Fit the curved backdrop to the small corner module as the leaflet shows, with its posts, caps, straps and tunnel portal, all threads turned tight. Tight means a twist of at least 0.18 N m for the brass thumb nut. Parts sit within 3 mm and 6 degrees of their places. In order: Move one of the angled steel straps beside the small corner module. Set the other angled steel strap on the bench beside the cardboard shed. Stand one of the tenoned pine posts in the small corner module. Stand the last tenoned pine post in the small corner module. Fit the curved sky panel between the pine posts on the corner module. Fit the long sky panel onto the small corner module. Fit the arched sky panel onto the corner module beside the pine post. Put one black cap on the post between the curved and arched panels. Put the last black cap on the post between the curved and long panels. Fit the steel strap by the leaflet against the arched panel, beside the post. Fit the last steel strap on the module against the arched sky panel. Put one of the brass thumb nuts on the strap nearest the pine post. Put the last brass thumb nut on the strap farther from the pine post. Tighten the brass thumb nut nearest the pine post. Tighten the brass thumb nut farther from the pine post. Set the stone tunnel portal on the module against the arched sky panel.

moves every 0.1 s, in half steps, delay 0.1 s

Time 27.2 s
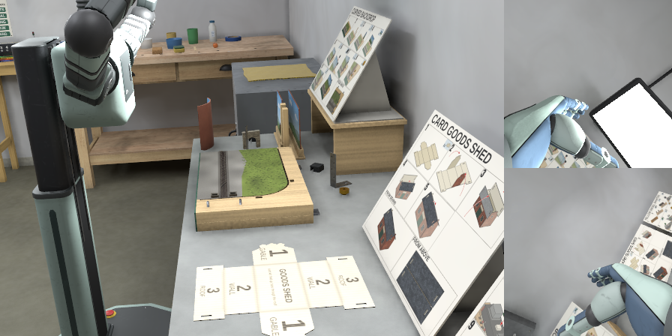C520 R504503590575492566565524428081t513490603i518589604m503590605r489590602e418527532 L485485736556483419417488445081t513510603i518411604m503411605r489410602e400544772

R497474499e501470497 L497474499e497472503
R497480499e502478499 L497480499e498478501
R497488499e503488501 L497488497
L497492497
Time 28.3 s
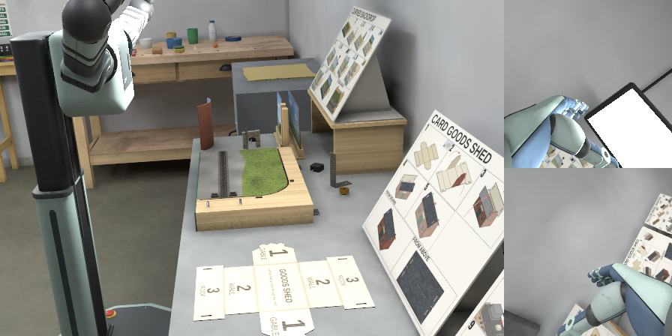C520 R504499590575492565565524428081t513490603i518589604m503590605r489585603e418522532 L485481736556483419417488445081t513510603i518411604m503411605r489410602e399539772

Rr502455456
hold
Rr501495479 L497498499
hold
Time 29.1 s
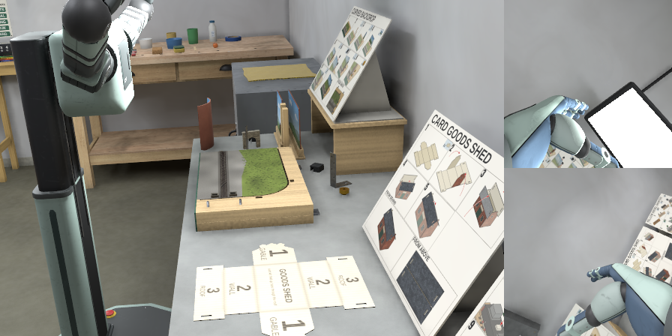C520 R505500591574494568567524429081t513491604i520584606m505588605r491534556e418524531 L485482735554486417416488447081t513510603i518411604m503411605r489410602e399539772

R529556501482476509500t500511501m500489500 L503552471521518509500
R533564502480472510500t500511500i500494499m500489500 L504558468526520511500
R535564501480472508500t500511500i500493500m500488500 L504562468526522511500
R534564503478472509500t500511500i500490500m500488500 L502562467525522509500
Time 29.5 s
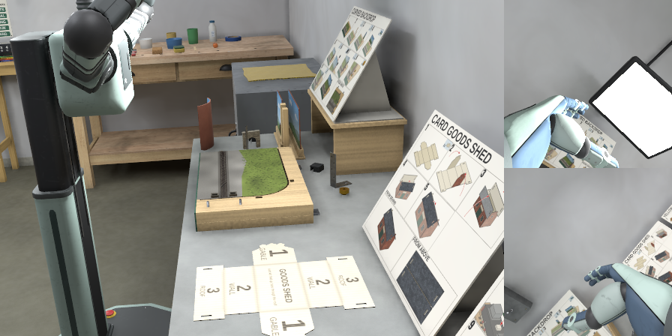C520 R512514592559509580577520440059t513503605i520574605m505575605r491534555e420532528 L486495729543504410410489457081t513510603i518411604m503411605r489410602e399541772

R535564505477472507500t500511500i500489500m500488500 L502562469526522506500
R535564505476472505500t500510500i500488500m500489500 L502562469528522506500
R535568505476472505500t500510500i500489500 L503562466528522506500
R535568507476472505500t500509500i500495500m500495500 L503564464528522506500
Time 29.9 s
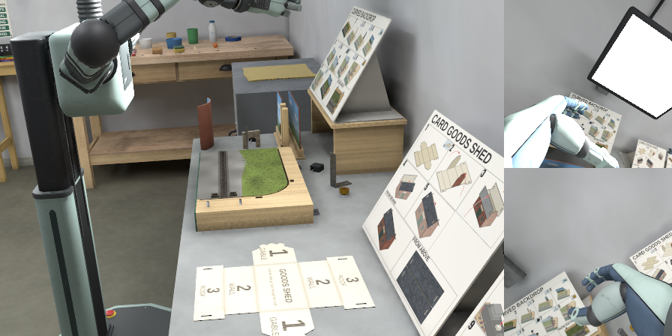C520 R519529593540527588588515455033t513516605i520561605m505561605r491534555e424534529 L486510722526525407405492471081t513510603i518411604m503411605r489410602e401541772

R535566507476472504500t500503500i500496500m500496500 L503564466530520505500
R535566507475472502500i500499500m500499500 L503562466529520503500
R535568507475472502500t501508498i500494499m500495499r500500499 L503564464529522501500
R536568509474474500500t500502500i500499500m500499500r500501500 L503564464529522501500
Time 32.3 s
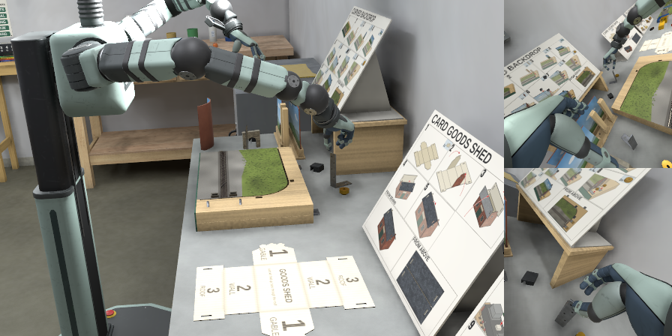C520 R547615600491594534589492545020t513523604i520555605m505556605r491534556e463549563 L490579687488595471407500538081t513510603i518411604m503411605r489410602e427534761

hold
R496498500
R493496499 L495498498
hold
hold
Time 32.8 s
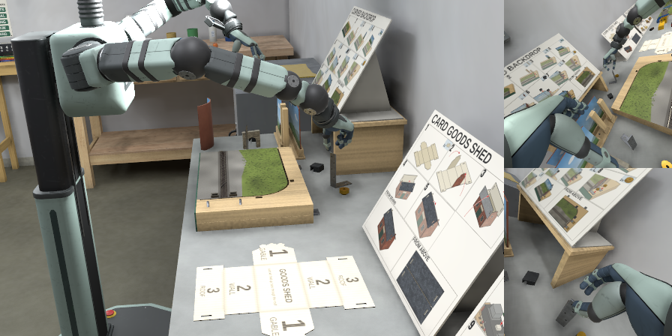C520 R547615599491594534589492545020t513523604i520555605m505556605r491534556e462548562 L490579687488595471407500538081t513510603i518411604m503411605r489410602e427534761

hold
R498500501
R495512498499500498500
R490526496501502497500e499524492
R490532496 Le506506500
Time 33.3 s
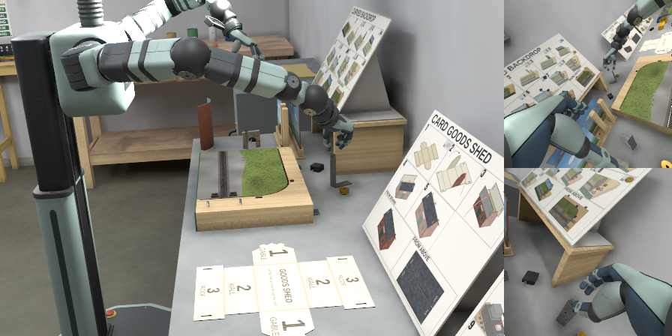C520 R546617599492594534589491545020t513523604i520555605m505556605r491534556e462550561 L490579687488595471407500537081t513510603i518411604m503411605r489410602e427534761

R494526496
R498514501
hold
R496498502
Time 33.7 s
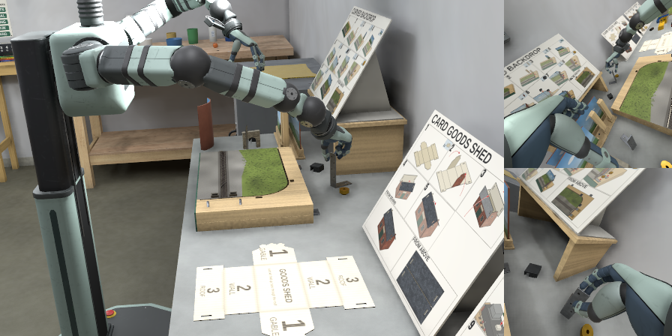C520 R546622599492593535589491544020t513523604i520555605m505556605r491534556e462553561 L490579687488595471407500538081t513510603i518411604m503411605r489410602e428534761

hold
Rt500502500m500499500
Rt500505500i500496500m500496500
Rt500505500
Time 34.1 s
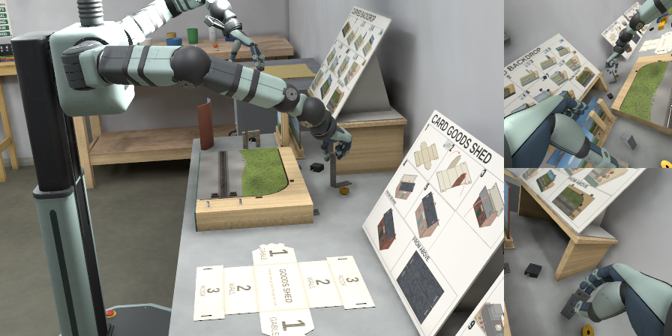C520 R546622599492593535589491544018t513525605i520555605m505555605r491534556e462553561 L490579687488595471407500538081t513510603i518411604m503411605r489410602e428534761

Rt500505500m500496500
Rt500505500i500496500m500496500
Rt500504500i500496500m500496500
Rt500504500m500495500
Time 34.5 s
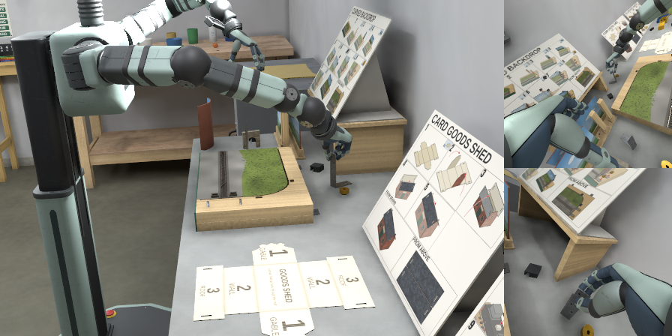C520 R546622599492593535589491544007t513531605i520550605m505550605r491534556e462553561 L490579687488595471407500537081t513510603i518411604m503411605r489410602e428534761

Rt500505500i500496500m500495500
Rt500505500i500496500m500495500
Ri500496500m500495500
Rt500500499m500500499
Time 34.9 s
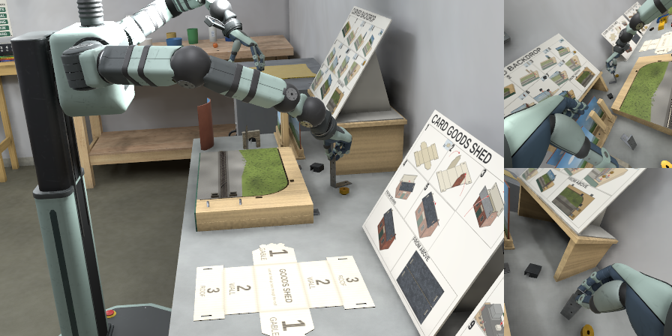C520 R546622599492593535589491544000t513533605i520546605m505545606r491534556e462553561 L490579687488595471407500538081t513510603i518411604m503411605r489410602e428534761

Rt500506498i500499500m500498499r500500499
Rt501511496i499498499m500497498r500500497
Rt501514495i499496498m500494497
hold
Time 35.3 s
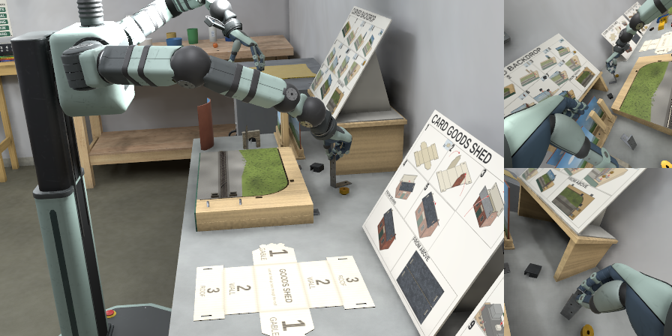C520 R546622599492593535589491544000t513535604i520546606m506546605r491534554e462553561 L490579687488595471407500537081t513510603i518411604m503411605r489410602e428534761

Ri499494498r500500498
Rt501511496r500500498
Rr500500498
hold
Rr500498499
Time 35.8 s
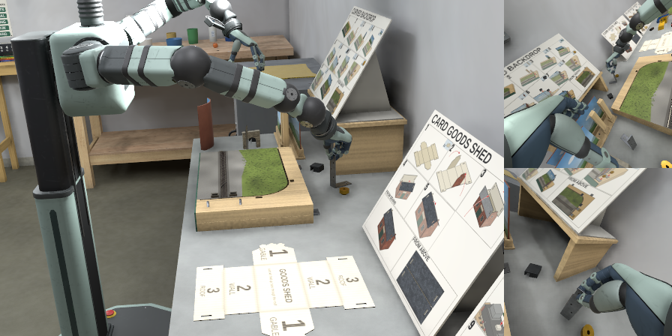C520 R546622599492593535589491544000t513535604i520546605m506545605r491534551e462553561 L490579687488595471407500538081t513510603i518411604m503411605r489410602e428534761

hold
Rr500498499
Rr500499499
hold
Rr500500499
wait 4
R497486499
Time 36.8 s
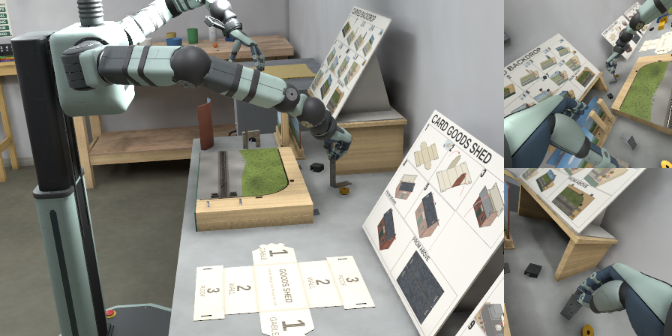C520 R546622599492593535589491544000t513535604i520546605m506545605r491532549e462553561 L490579687488595471407500537081t513510603i518411604m503411605r489410602e428534761

R497478499
R497480499
R496486502
R496490502
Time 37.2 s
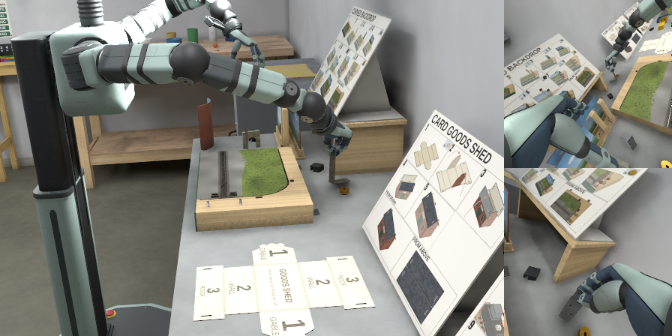C520 R546618599493593535589491544000t513535604i520546605m506545605r491532549e462551560 L490579687488595471407500538081t513510603i518411604m503411605r489410602e428534761

hold
R497498499
hold
hold
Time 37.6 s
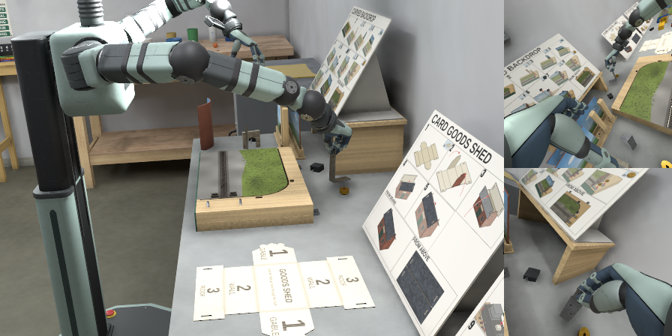C520 R546618599492593535589491544000t513535604i520546605m506545605r491532549e462550560 L490579687488595471407500537081t513510603i518411604m503411605r489410602e428534761

R496476500499506498500
R496456500499512498500
R495452493500522500500
R490460487500530500500
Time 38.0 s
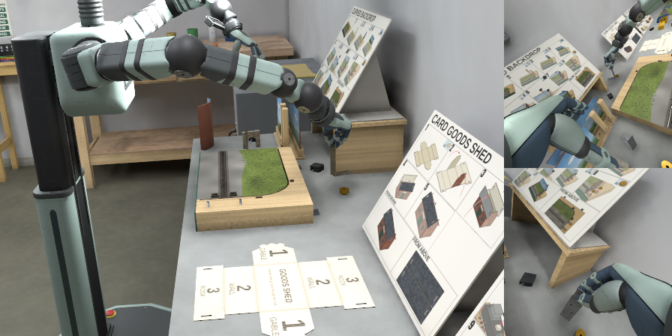C520 R546611598496594535593490536000t513535604i520546606m506545605r491532549e459545557 L490579687488595471407500538081t513510603i518411604m503411605r489410602e428534761

R485472474502534499500
R481486460502536499500
R479492455500536500500
R478492453499536498500
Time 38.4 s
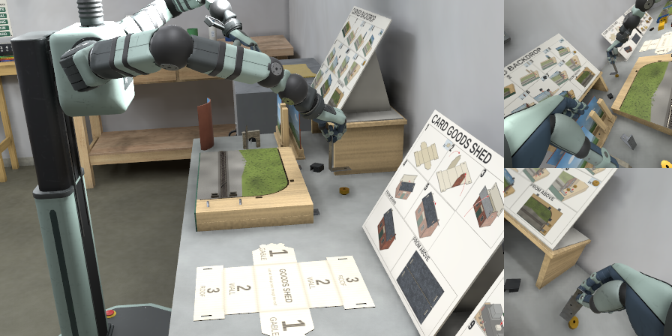C520 R542607591506593536599490510000t513535604i520546606m506545605r491532549e453540549 L490579687488595471407500537081t513510603i518411604m503411605r489410602e428534761

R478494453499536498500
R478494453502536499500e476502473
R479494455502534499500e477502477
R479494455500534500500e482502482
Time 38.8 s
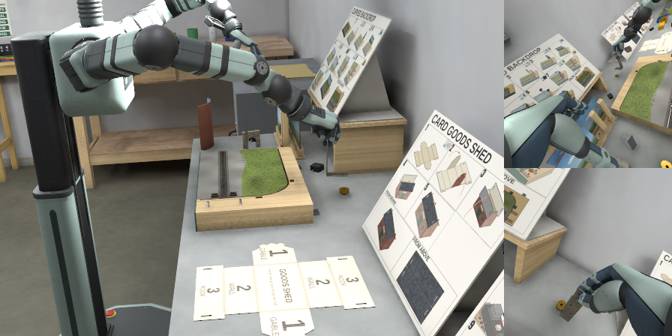C520 R538607580516593533598489482000t513535604i520546606m506545605r491532549e446539542 L490579687488595471407500537081t513510603i518411604m503411605r489410602e428535761

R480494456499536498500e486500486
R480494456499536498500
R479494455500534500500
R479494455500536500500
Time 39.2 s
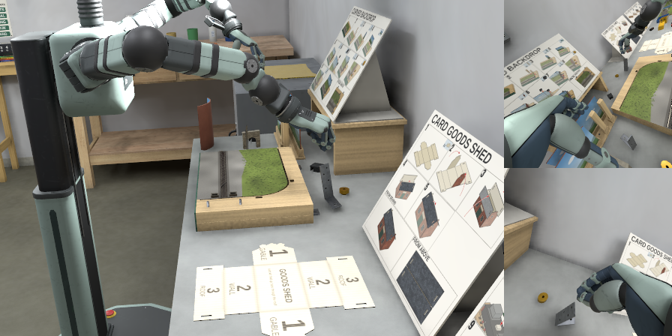C520 R535606570525593528589488457000t513538604i520544605m506543604r491532549e442539539 L490579687488595471407500537081t513510603i518411604m503411605r489410602e428535761

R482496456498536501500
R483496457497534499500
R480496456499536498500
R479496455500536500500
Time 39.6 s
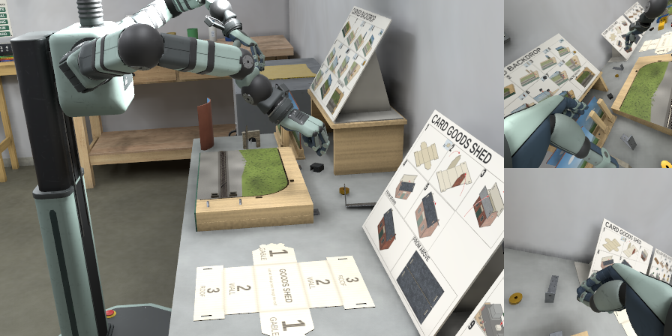C520 R531605560533593519574488434000t513538604i520544605m506543604r491532549e441538538 L490579687488595471407500537081t513510603i518411604m503411605r489410602e428535761

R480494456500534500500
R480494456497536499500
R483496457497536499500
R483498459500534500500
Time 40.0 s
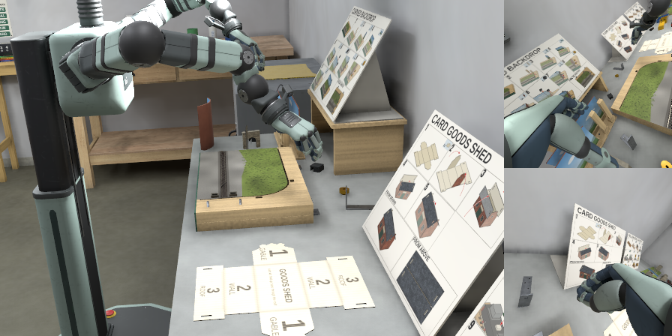C520 R527604549537593509553487416000t513538604i520544605m506543604r491532549e442536540 L489579687488595471407500538081t513510603i518411604m503411605r489410602e428535761

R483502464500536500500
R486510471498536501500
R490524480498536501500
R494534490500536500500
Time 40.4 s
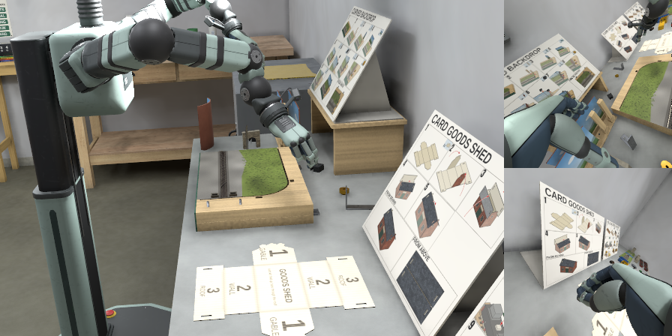C520 R525607542538593498529487405000t513538604i520544605m506543604r491532549e448537545 L489579687488595471407500537081t513510603i518411604m503411605r489410602e428535761

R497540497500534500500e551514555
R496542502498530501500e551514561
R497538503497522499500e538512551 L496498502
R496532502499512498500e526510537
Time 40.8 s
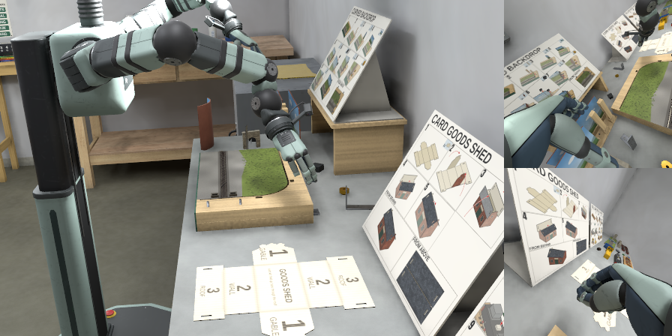C520 R525616542536593489507486401000t513538604i520544605m506543604r491532549e458539556 L490579687488595471407500537081t513510603i518411604m503411605r489410602e428534761

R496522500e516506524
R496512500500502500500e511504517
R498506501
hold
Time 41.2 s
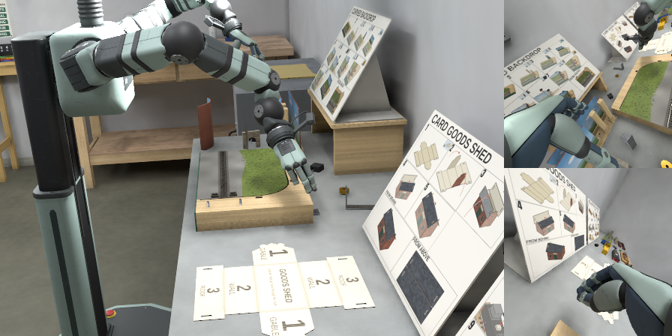C520 R525620541536592488504486401000t513538604i520544605m506543604r491532549e460540559 L489579687488595471407500538081t513510603i518411604m503411605r489410602e427535761

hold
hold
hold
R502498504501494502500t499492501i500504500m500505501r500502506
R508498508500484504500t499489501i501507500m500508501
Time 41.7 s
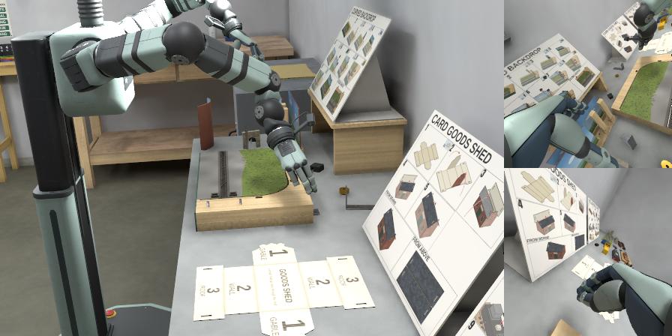C520 R525620542536593489505486401000t513538604i520544605m506543604r491532549e459540559 L489579687488595471407500537081t513510603i518411604m503411605r489410602e427535761

R512498513500476506500t499486501i500510500m500511501
R516498517501472508500i500509500m499509500
R517498519501468508500
R517498519499468509500
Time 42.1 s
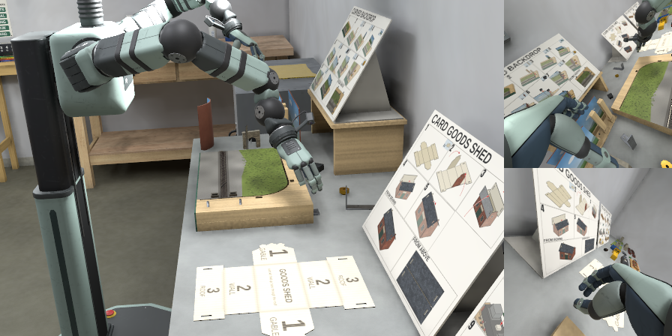C520 R528620545533594495524487404017t512525605i520554605m505554605r491534555e458538557 L489579687488595471407500537081t513510603i518411604m503411605r489410602e427535761

R518498518499468507500
R518498518499468507500
R518498518497466508500
R518498518497468508500
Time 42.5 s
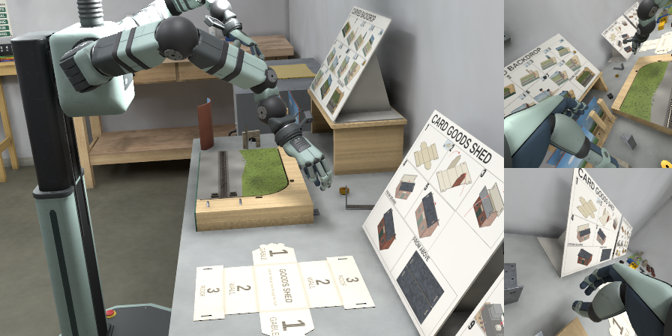C520 R532620550527596502548488413020t512524605i520556605m505556605r491534555e456536556 L489579687488595471407500537081t513510603i518411604m503411605r489410602e427535761

R519498520497468508500
R519498520497466508500
R517498521496466506500
R517500519496468506500
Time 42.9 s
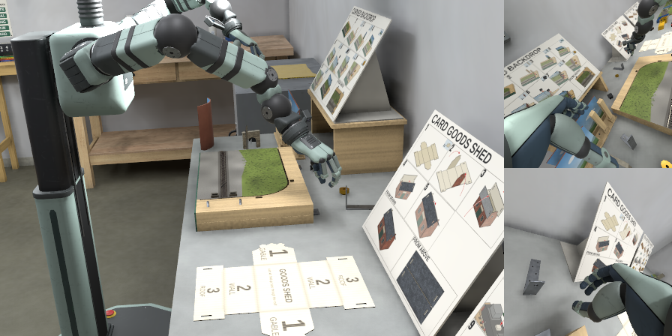C520 R537620554520598505569490429020t512524605i520556605m505556605r491534555e456535556 L490579687488595471407500537081t513510603i518411604m503411605r489410602e427535761

R519500520494468507500
R519500520494468507500
R518498523493468505500
R517498521493468505500
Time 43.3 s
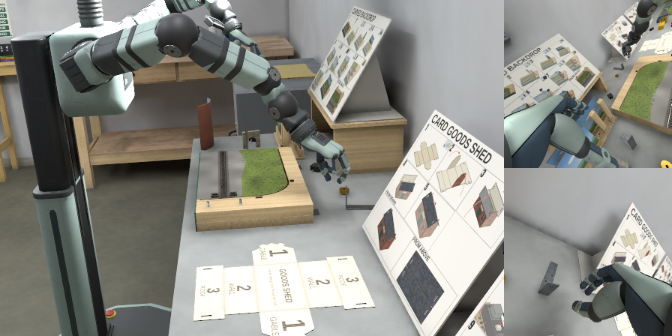C520 R541620558514599505585491448020t512524605i520556605m505556605r491534555e457535558 L490579687488595471407500537081t513510603i518411604m503411605r489410602e427535761

R517500521493466505500
R517500521493468505500
R519498520493468503500
R517500519493470503500
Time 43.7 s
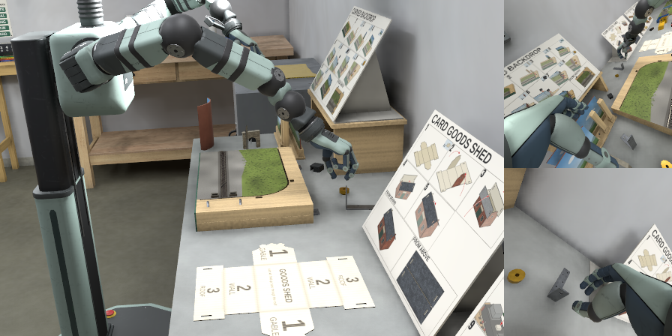C520 R546620563509600502596492472020t512524605i520556605m505556605r491534555e459537561 L489579687488595471407500537081t513510603i518411604m503411605r489410602e427535761

R510510513494480502500
R503518507498490501500
R499516503500496500500
R498508501500498500500
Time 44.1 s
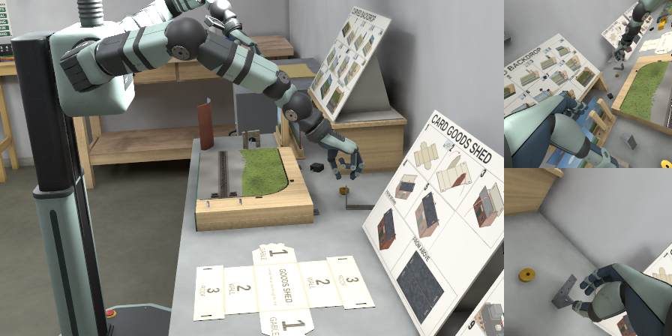C520 R548623566507600500599493485020t512524605i520556605m505556605r491534555e461539562 L490579687488595471407500537081t513510603i518411604m503411605r489410602e427535761

R500502500
hold
R498500501
hold
